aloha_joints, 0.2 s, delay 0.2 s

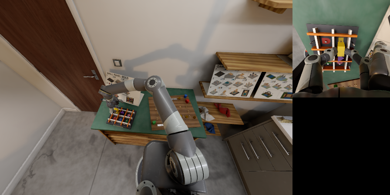R joints -17 78 62 77 -95 79 74, 479 510 959, 4 -1 -100, 99 -14 4, 16, tips 0 -22 175, 30 107 171, 0 18 177, -30 94 177. Torso joints 929. Base. Camera 14 165 1790, 60 6 -79, 9 -100 0
[-0.304, 1.355, 1.085, 1.348, -1.664, 1.385, 1.296, 0.11, 0.000, -0.022, 0.175, 0.030, 0.107, 0.171, 0.000, 0.018, 0.177, -0.030, 0.094, 0.177, 0.929, 0.000, 0.000, 0.000]

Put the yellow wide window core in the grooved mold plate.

[-0.314, 1.377, 1.081, 1.330, -1.681, 1.367, 1.306, 0.01, 0.000, -0.009, 0.170, 0.030, 0.108, 0.170, 0.000, -0.002, 0.168, -0.030, 0.094, 0.177, 0.930, 0.000, 0.000, 0.000]
